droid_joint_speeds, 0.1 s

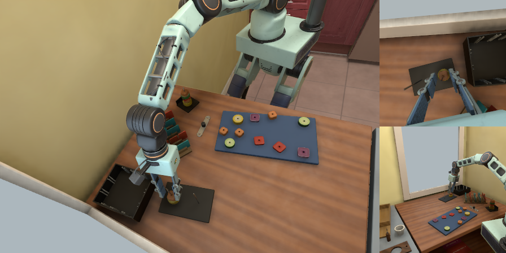R joints 7 67 37 50 -33 57 -9, 762 124 70, 23 13 -96, 49 -87 0, 39. Torso joints 306. Base. Camera 794 404 689, -32 -51 -80, -67 72 -19

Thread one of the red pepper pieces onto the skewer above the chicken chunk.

[0.09, -0.12, 0.40, -0.18, -0.26, 0.42, 0.06, 0.72, 0.001, 0.000, 0.000, 0.00]
